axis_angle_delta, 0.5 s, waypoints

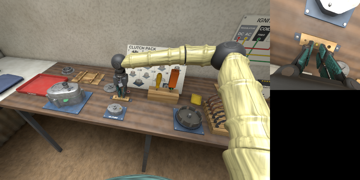R 721 15 37, 1 0 -100, 30 95 1, 20. Base. Camera 134 -9 570, 75 -8 -65, -11 -99 0

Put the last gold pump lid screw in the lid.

position: 0.0 0.0 -0.3; rotation: 0.83 0.56 -0.02 0.1; gripper: 0.0
base: 0.0 0.0 0.0
